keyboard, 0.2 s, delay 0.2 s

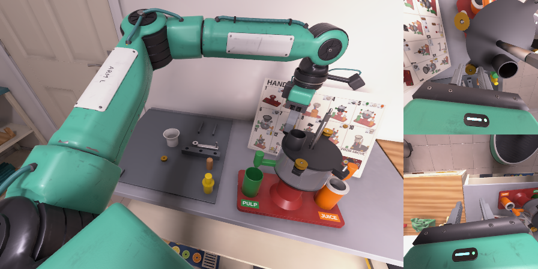R 603 204 81, 0 100 0, -99 0 11, 43. L 252 310 413, 0 100 0, -58 0 -82, 35. Base. Head 36 40. Camera 565, 0 64 76, 100 0 0

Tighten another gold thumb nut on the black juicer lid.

L> e2 x19
